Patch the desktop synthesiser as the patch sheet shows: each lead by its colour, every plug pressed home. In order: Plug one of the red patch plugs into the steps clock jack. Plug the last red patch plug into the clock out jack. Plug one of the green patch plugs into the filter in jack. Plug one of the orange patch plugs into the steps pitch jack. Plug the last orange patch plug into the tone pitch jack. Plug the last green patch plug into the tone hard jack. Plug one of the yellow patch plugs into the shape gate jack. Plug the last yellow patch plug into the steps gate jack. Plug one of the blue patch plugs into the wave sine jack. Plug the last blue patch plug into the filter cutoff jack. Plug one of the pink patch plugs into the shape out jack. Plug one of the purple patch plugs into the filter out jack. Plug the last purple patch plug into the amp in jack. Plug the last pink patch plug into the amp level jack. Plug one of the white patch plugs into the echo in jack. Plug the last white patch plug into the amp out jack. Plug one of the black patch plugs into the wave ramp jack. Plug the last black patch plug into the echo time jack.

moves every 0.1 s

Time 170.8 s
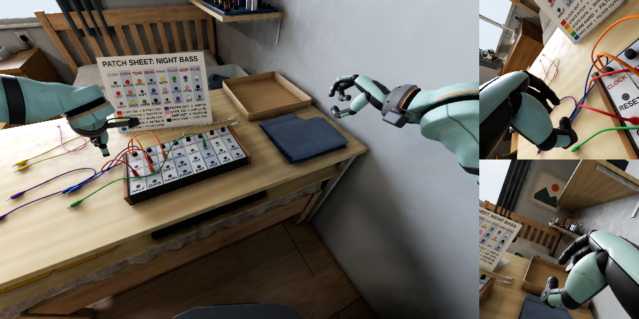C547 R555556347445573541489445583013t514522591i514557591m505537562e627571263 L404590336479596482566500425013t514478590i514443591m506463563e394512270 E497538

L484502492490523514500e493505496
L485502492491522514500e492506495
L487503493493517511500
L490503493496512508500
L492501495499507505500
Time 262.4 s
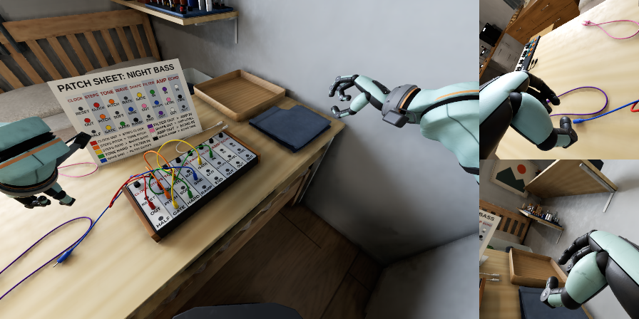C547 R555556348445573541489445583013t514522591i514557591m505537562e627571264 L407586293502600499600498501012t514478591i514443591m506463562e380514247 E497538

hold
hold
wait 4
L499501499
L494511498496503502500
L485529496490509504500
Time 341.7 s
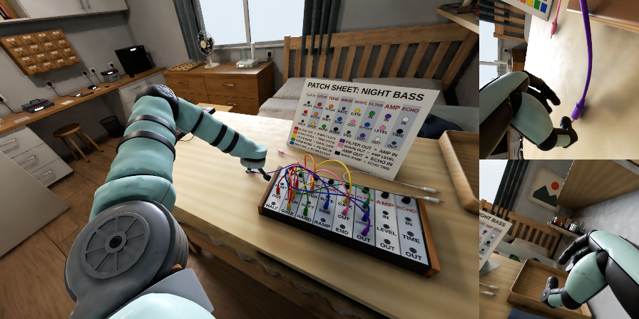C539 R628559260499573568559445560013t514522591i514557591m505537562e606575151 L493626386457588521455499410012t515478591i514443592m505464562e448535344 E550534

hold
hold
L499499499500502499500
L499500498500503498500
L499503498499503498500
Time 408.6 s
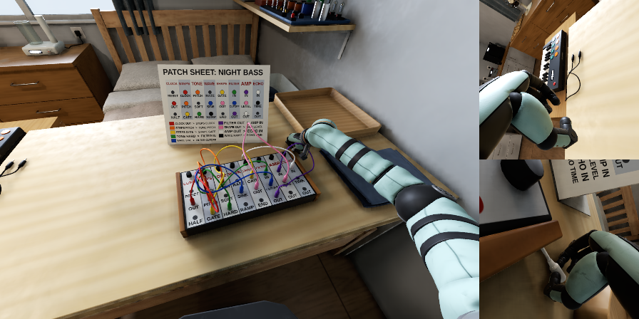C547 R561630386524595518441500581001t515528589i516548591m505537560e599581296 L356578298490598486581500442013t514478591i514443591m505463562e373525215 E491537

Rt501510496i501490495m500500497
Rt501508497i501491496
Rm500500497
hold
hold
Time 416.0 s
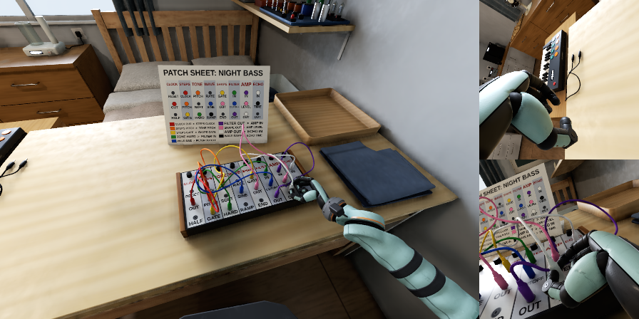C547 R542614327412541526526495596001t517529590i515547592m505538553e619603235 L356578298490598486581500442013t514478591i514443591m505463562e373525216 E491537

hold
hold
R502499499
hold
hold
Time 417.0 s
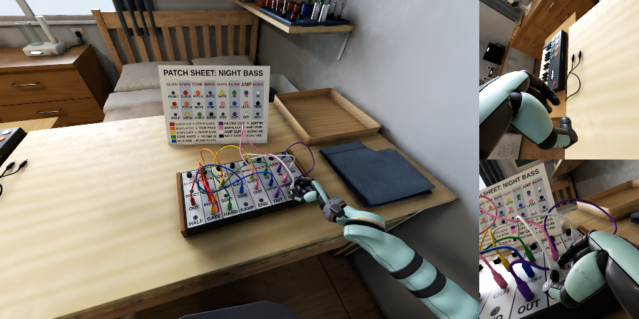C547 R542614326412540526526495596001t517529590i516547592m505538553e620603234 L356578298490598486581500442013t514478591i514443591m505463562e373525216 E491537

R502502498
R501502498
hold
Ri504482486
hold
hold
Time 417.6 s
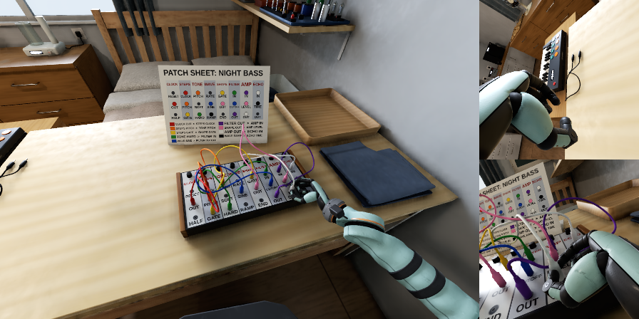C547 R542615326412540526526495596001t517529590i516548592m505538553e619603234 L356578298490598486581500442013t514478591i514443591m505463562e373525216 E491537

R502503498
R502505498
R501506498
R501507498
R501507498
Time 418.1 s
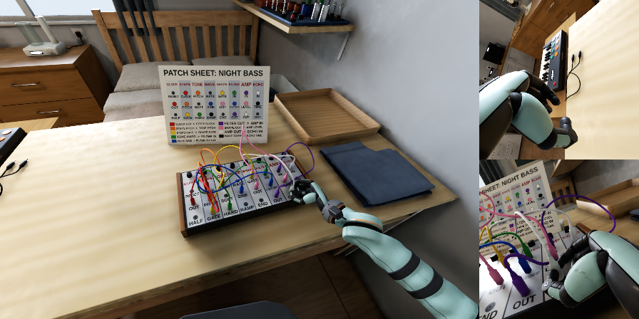C547 R542617327412540526526494596001t518529590i516548592m505538553e619603234 L356578298490598486581500442013t514478591i514443591m505463562e373525216 E491537

R501505498t499516491
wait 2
R501505498
hold
R501505499t499517490i504482487
hold
R501505498
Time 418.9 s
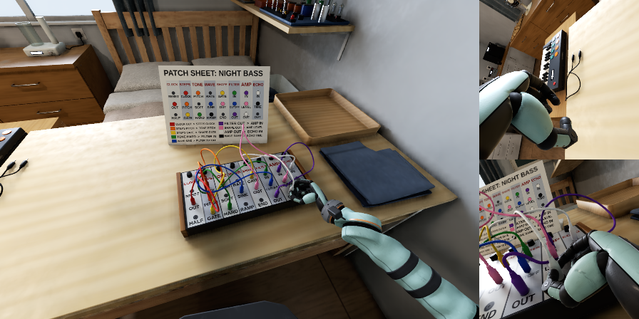C547 R542617327412540526526494596001t518529590i516548592m505538553e619603234 L356578298490599486581500442013t514478591i514443591m505463562e373525217 E491537

hold
Rt499513493i503486491
R501504498t500505498i501494497
R501502498t500499500i501500500
R502499498t500498500i500501500
R502495498t499497500i500501499
R504489497t499497500i499502499
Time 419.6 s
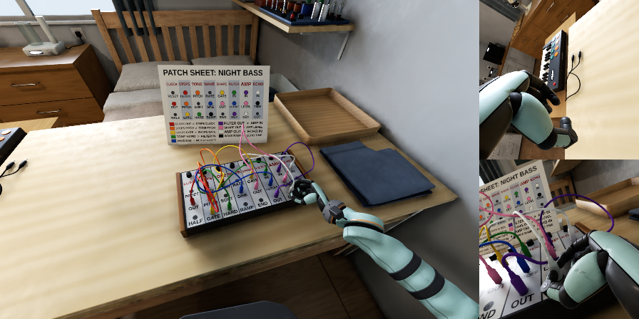C547 R543616326412541526526495596004t518527589i516550592m505538553e619603233 L356578298490598486581500442013t514478591i514443591m505463562e373525216 E491537

R508484497t499494501i499506499m500500501
R509479497t498495501i499507500m500499505
R509477497500499499500t497497500m500498506
R510477501498497494500t497499500m500499506
R511477505496495488500m500500505e528451527
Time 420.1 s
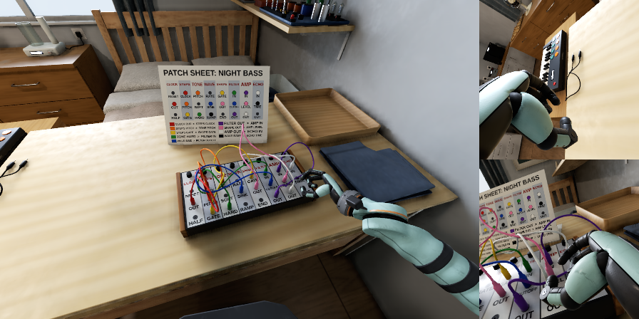C547 R548605326415547522523495597012t515522590i514557592m505536559e627592236 L356578298490598486581500442013t514478591i514443591m505463562e373525216 E491537

R512477506496493483500e528433534
R512476506495492480500e522421535
R512477508495490477500m500500501
R512480510496489475500
R513483514498490473500
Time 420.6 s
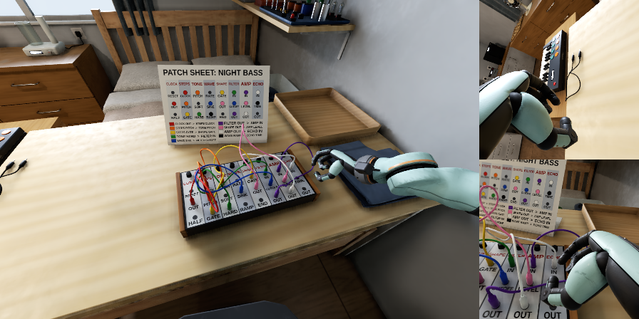C547 R555595331440580504504497600012t515522590i514557592m505536562e635549255 L356578298490598486581500442013t514478591i514443591m505463562e373525216 E491537

R514486518499490472500
R513490519499489472500
R511494519500488474500
R510500519502489475500
R509505518503490476500
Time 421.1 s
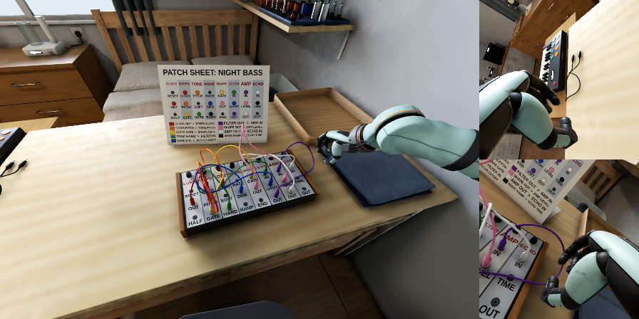C547 R563593342487599498481499598012t515522590i514557592m505536562e630548269 L356578298490598486581500442013t514478591i514443591m505463562e373525216 E491537

R506509513503491479500
R503511508503493483500
R502510505503496490500
R502507503502498496500
R502504500
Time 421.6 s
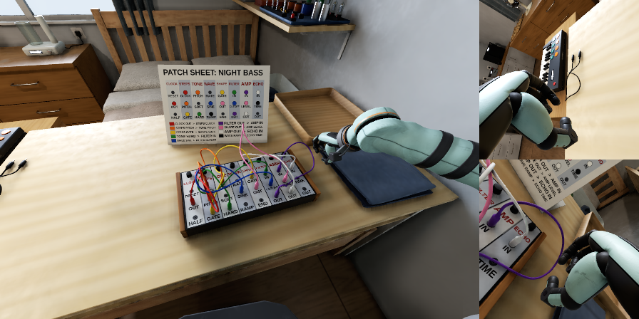C547 R565599346508600502472500596012t515522590i514557592m505536562e627555276 L356578298490598486581500442013t514478591i514443591m505463562e373525216 E491537

hold
hold
hold
R500505500500500499500t499494501i499505500
R500512500t498489501i498511500
R500521500t498485504i498515504
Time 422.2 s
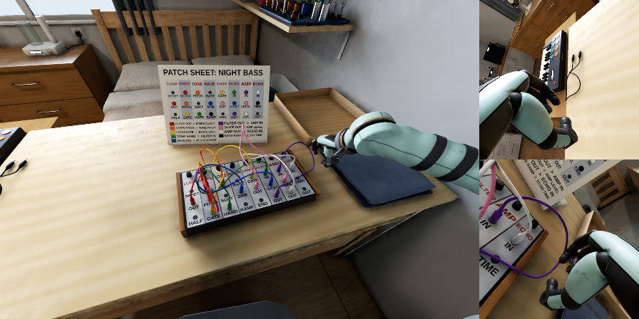C547 R566602346509600502472501596019t514517591i514562592m505536562e626557276 L356578298490598486581500442013t514478591i514443591m505463562e373525216 E491537

R500528499t499487505i499512505
R501529498i500507504
R501527497
R502521494
R503514489
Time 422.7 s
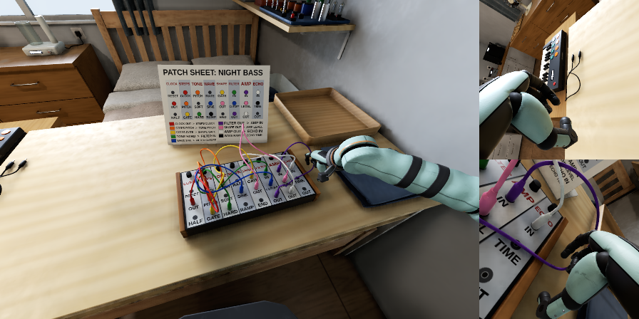C547 R566617345509600502472500596038t513504596i513574597m505536562e626565274 L356578298490598486581500442013t514478591i514443591m505463562e373525216 E491537

R505508481
R507503474
R508500470
R509499468
R509498471
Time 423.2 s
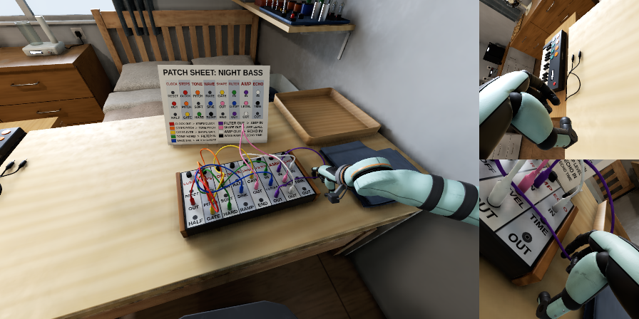C547 R570620332509600503472500596038t513504596i513574597m505536562e631558265 L356578298490598486581500442013t514478591i514443591m505463562e373525216 E491537

R507498476500500500500
R505496482
R503494489
R501487499
R499479508
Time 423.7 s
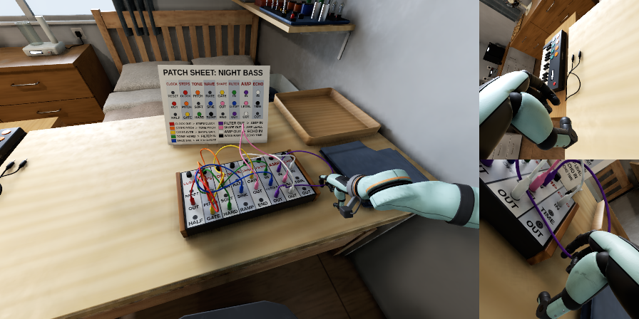C547 R572617324509600503472500596038t513504596i513574597m505536562e633549261 L356578298490598486581500442013t514478591i514443591m505463562e373525216 E491537

R497472517
R497466524
R497460522
R497456516
R499454508
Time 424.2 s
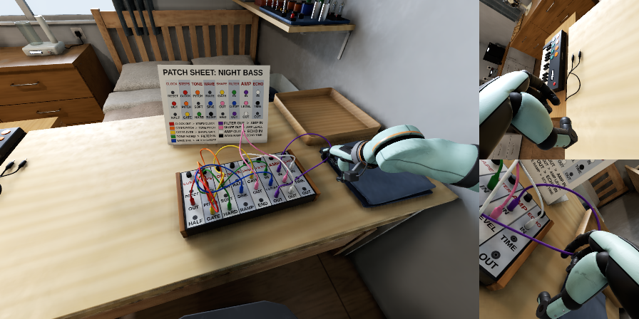C547 R570597335509600503472500596038t513504596i513574597m505536562e631544265 L356578298490598486581500442013t514478591i514443591m505463562e373525216 E491537

R500455501
R501459497
R502466495
R502480496
R501493498
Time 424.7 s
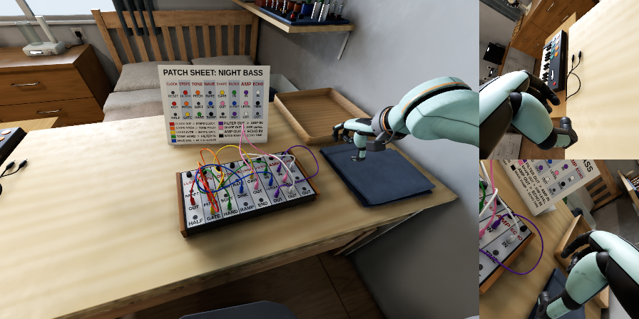C547 R570579335509600503472500596038t513504596i513574597m505536562e630534263 L356578298490598486581500442013t514478591i514443591m505463562e373525216 E491537

hold
hold
hold
R495487502501496498500t500501499i500499499
R488474505501492496500t500507495i500494495
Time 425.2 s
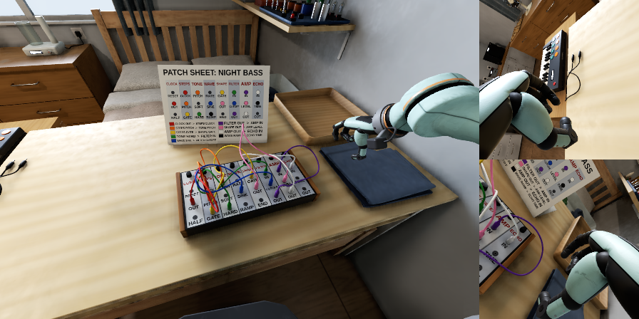C547 R569576335510599504469500595038t513505596i513574597m505536562e630535264 L356578298490598486581500442013t514478591i514443591m505463562e373525216 E491537

R475467510501489495500t501512495i501488495
R463467513502488495500i501489496
R459476512503487494500t501509498i501491499
R461487509504487494500t500503499
R469493505504488496500i500495500
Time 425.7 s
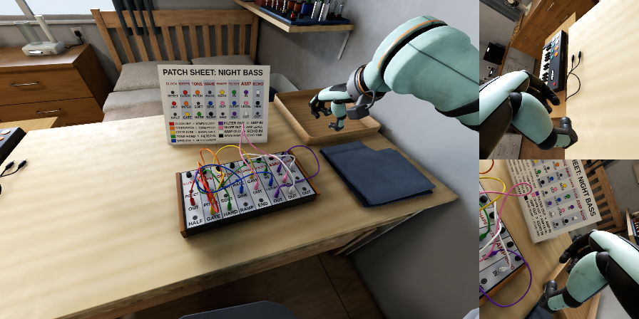C547 R551563341519598511448501586018t514518591i514560592m505536562e619544286 L356578298490598486581500442013t514478591i514443591m505463562e373525215 E491537

R479495503503491497500i500497500
R490497501501495498500t500501500
Rt501504500
R501499499t500502500
Rt500502499i500497498
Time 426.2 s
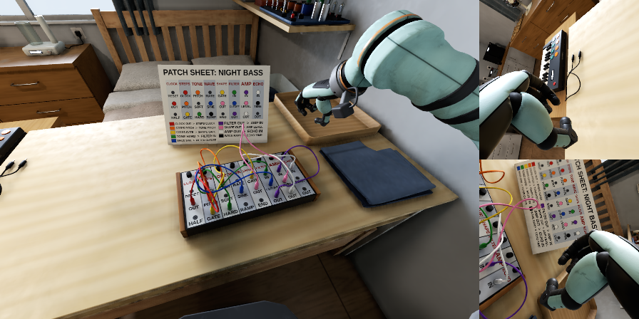C547 R545562343521597515441501581014t514520590i514557592m505536562e614545292 L356578298490598486581500442013t514478591i514443591m505463562e373525216 E491537

Rt500502500i500500499 B500501501
Ri500498499 B500507507
Ri500501501 B499519519
B497532531
B496543542
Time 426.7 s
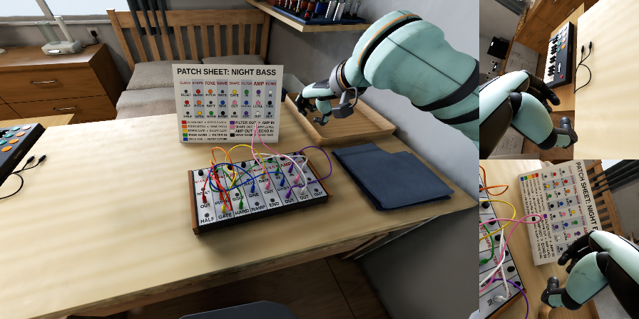C547 R544563342520597514441500581012t514522590i515556591m505536562e611545291 L355577298489598485581500442013t514478591i514443591m505463562e370525214 E491537

B495552551
B494558557
B494559559
B494558558
B494555555
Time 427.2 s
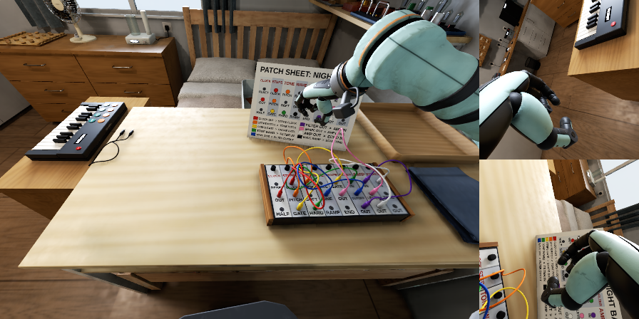C547 R545562342521597515441501581012t514522590i515556592m505536562e615545291 L356578298490599486581499442013t514478591i514443591m505463562e374525215 E491537

B495548548
B496538538
B498526526
B499513513
B502507507
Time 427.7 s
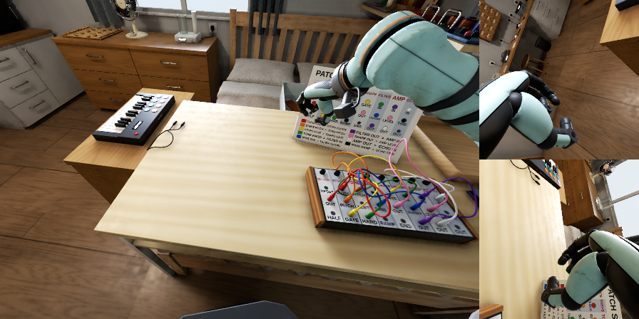C547 R546562343522597515441501581012t514522590i515556592m505536562e617545292 L358579298491599486581499441013t514478591i514443591m505463562e376525216 E491537

B507513514
B512524527
B517535539
B521545549
B524551556
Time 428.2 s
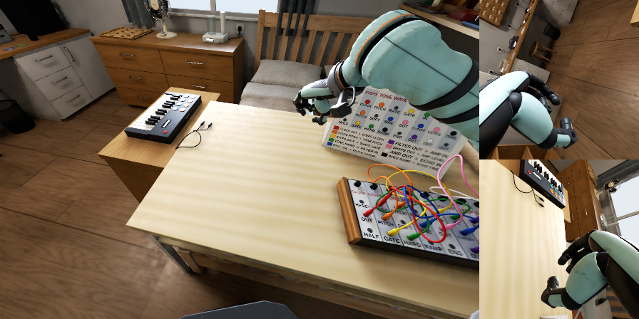C547 R544562343521597515441501581012t514522590i515556592m505536562e612545292 L355578298490598486581500442013t514478591i514443591m505463562e372525216 E491537

B525554560
B525554560
B523551557
B521546552
B518538543
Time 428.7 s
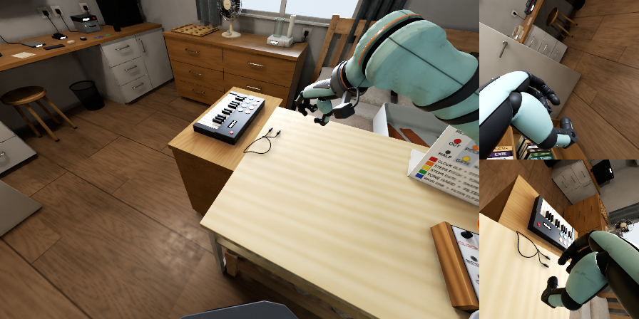C547 R545562342521597515441501581012t514522590i515556592m505536562e615545291 L356578297490599486581499442013t514478591i514443591m505463562e374525215 E491537

B513528531
B508516518
hold
hold
hold
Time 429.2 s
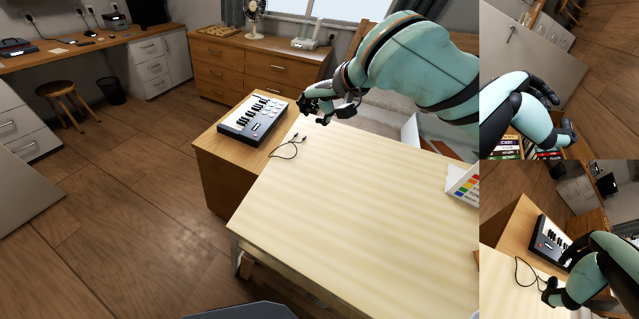C547 R546562342521597515441500581012t514522590i515556592m505536562e615545291 L357578298490598486581500441013t514478591i514443591m505463562e373525215 E491537

hold
hold
hold
hold
hold
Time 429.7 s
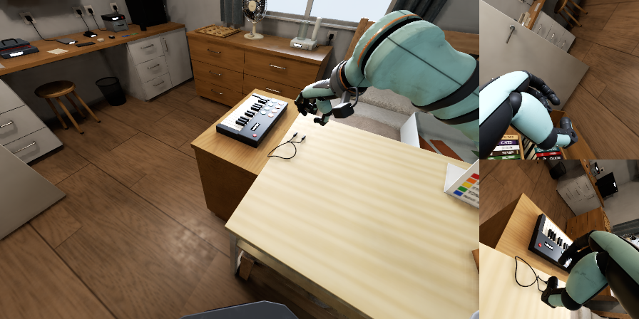C547 R545562342521597515441501581012t514522590i515556592m505536562e615545291 L356578298490598486581499442013t514478591i514443591m505463562e374525215 E491537

hold
E486497
E459493
E426489
E400486
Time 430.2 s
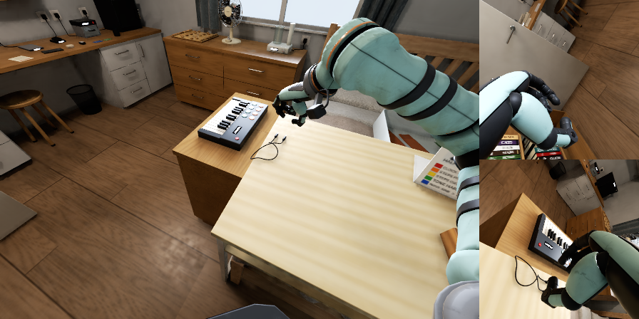C545 R528563347519597517430501571012t514522590i515556592m505536562e604545307 L348579276492598484589500454013t514478591i514443591m505463562e376526197 E483536

E390484
E400485
E428489
hold
hold
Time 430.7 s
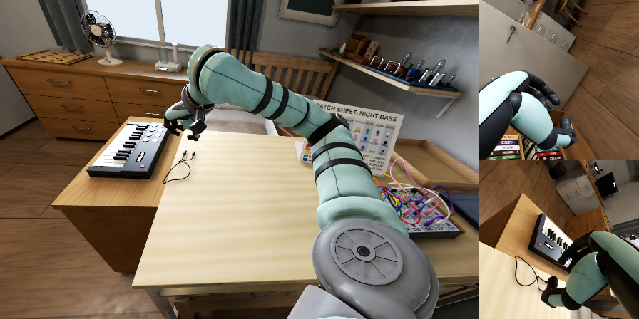C538 R471565345509597524405501532012t514522590i515556592m505536562e557548344 L344581199500598483600500500013t514478591i514443591m505463562e405528142 E456532

hold
hold
hold
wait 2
R500505510501498500500
R498512521503496499500
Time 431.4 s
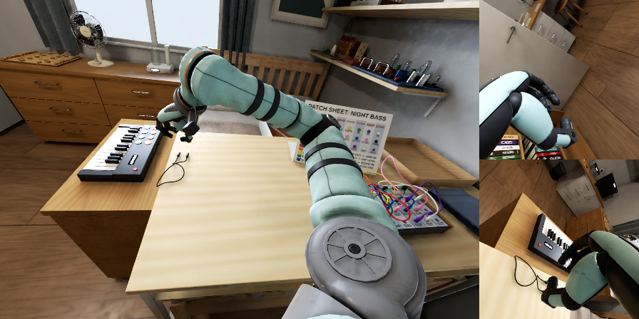C538 R469566347508597525404500529012t514522590i515556592m505536562e556549345 L344581196501599483600500501013t514478591i514443591m505463562e407528140 E455532

R497519533504496499500
R496525542505495499500
R495527546506494499500
R495528546506493499500
R495528546506493500500
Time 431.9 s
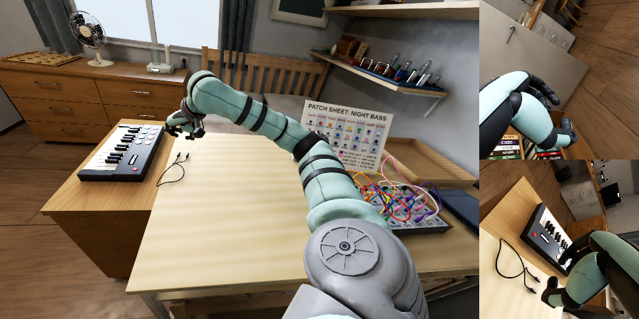C538 R465580369507594533402501518012t514522590i515556592m505536562e554561345 L344581196501598483600500501013t514478591i514443591m505463562e407528140 E455532

R495528546507493500500
R495529545507493500500
R495531544507493500500
R495533542507494500500
R494535539507495500500
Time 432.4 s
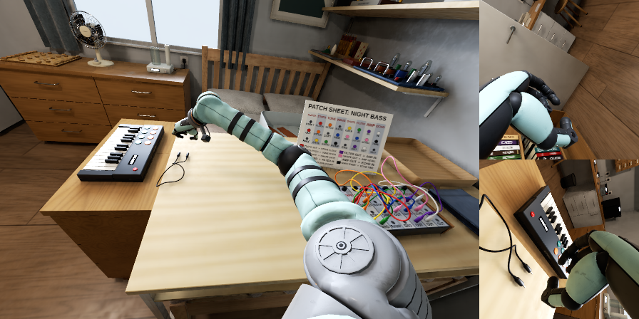C538 R462598395503590544400501505012t514522590i515556592m505536562e547572343 L344581196501598483600500501013t514478591i514443591m505463562e407528140 E455532

R493539534506495500500
R493542528505495501500
R494540520
R495534513502499500500
R496525508502500500500
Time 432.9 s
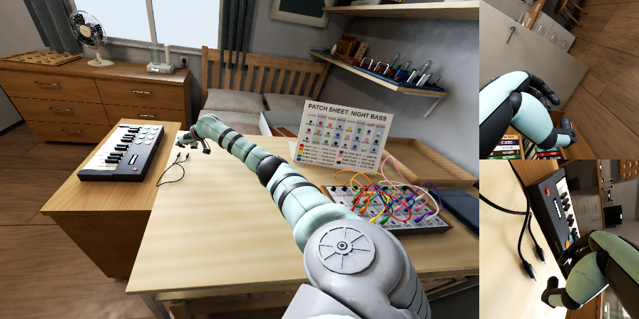C538 R457620409499587549400500498012t514522590i515556592m505536562e534580340 L344581196501598483600500501013t514478591i514443591m505463562e407528140 E455532

R497517505
R498508502
hold
hold
hold
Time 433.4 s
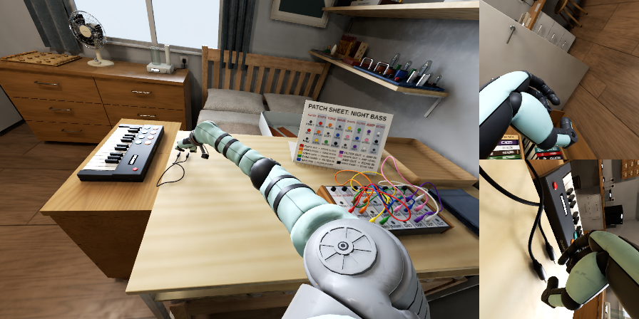C538 R456625411499587550400500498012t514522590i515556592m505536562e530581339 L344581196501598483600500501013t514478591i514443591m505463562e407528140 E455532

hold
hold
R502500501500498500500
R504502502500496500500
R504506502499497500500
R503508502499498500500
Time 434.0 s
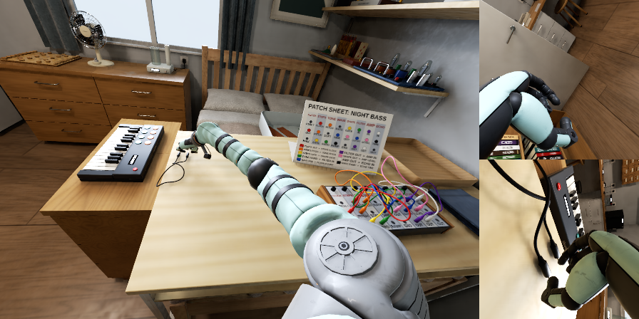C538 R457628412497587549400500494012t514522590i515556592m505536562e528581338 L344581196501598483600500501013t514478591i514443591m505463562e407528140 E455532

R502508501500498500500
R502507499
R502504498
R502501499
R503500499
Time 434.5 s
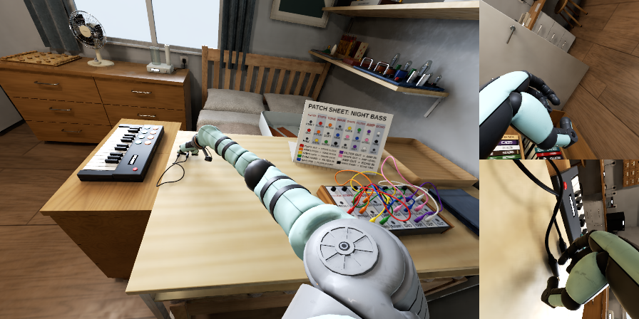C538 R457631412496587549400500493012t514522590i515556592m505536562e526582338 L344581196501598483600500501013t514478591i514443591m505463562e407528140 E455532

R504499499
R505500499
R505501499
R503501499
R502501499
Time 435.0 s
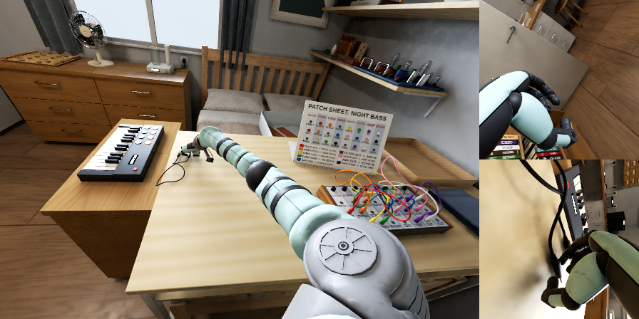C538 R459632412497587549400500493012t514522590i515556592m505536562e527582338 L344581196501598483600500501013t514478591i514443591m505463562e407528140 E455532

R502501499
hold
hold
hold
hold
R501499498
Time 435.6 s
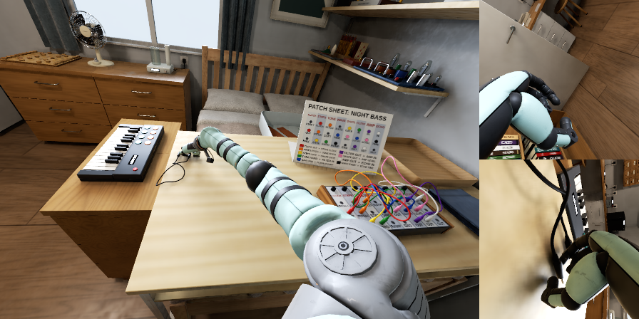C538 R459633413497587549400500493012t514522590i515556591m505536562e527583338 L344581196501598483600500501013t514478591i514443591m505463562e407528140 E455532

hold
Ri499501500
hold
hold
R500498499t501505500i501496500
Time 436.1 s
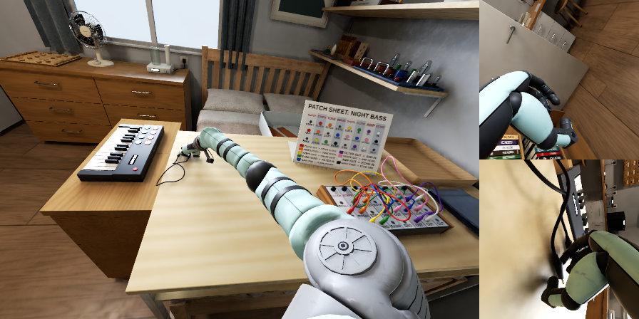C538 R459633412497587549400500493012t514522590i514557591m505536562e527583338 L344581196501598483600500501013t514478591i514443591m505463562e407528140 E455532

R499498499
R498499498500500501500i501495500
R499499498i500495500
hold
R501499499t500501500i500496500
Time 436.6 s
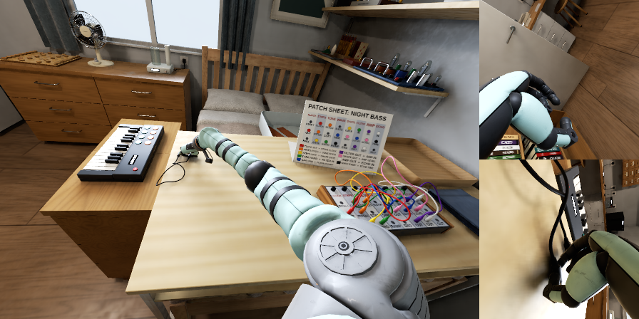C538 R458633412496587549400499493004t515527590i515550591m505536562e526583337 L344581196501598483600500501013t514478591i514443591m505463562e407528140 E455532

Rt500502500i500495500
Rt500498500i500499500
Rt501505497i501494497m500500499
Rt502513493i503488492m500500497
Rt503518489i504484489
